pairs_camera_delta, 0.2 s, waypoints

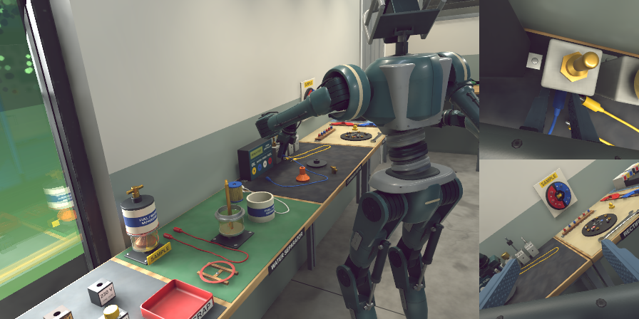R 799 -194 1583, -57 -13 81, 81 9 58, 110. L 205 -26 1710, -19 85 49, 56 -31 76, 27. Base. Camera 567, -10 -95 -31

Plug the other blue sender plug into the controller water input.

L: position x=+0 y=+0 z=+0 rotation rx=+0.0 ry=-0.1 rz=+0.0 grip=+6 | base forward=+0 left=+0 turn_left=+0.0
